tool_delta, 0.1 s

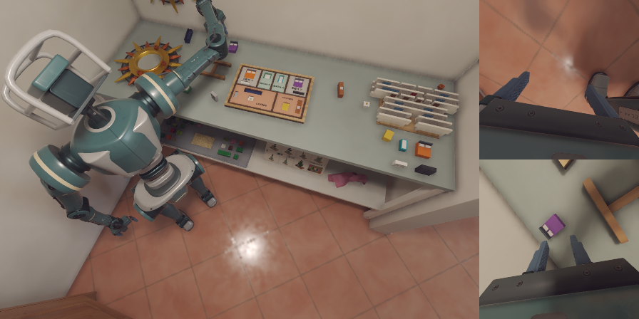R -140 884 1142, 31 95 10, -66 29 -69, 42. L -797 1502 202, 0 100 -1, 69 1 72, 110. Base. Camera 1796, -5 91 40, 100 5 0

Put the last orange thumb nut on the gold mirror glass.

R541457519505504457500 L500500500
